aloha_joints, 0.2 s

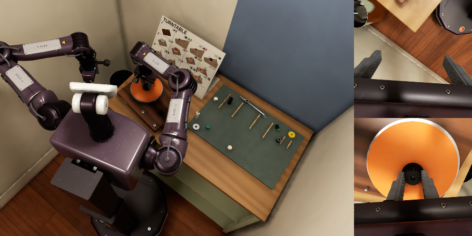R joints 102 -9 -113 64 -72 22 -14, 515 81 117, 0 0 -100, 3 100 0, 28. L joints 134 68 -128 125 -84 14 73, 384 302 188, 0 0 -100, -94 -34 0, 110. Torso joints 754. Base. Camera -206 -314 1293, 45 13 -88, 38 -92 6
[2.344, 1.188, -2.241, 2.183, -1.466, 0.249, 1.266, 1.00, 1.785, -0.155, -1.972, 1.111, -1.264, 0.382, -0.253, 0.25, 0.754, 0.000, 0.000, 0.000]

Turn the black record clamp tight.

[2.343, 1.189, -2.242, 2.183, -1.464, 0.247, 1.265, 1.00, 1.780, -0.155, -1.966, 1.110, -1.268, 0.374, 0.226, 0.21, 0.755, 0.000, 0.000, 0.000]
